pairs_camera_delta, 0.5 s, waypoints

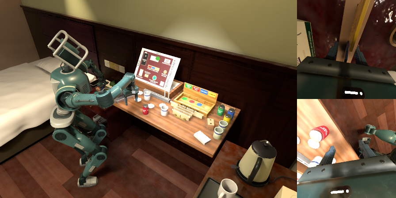R -129 22 1422, 0 82 57, -84 31 -45, 74. L -552 -101 2298, -1 82 57, -61 44 -65, 48. Base. Camera 1239, 0 -82 -57

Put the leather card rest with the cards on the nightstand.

R: position x=+0 y=+0 z=+0 | L: position x=+0 y=+1 z=+1 rotation rx=+0.1 ry=+0.0 rz=-0.1 grip=+17 | base forward=+0 left=+0 turn_left=+0.0
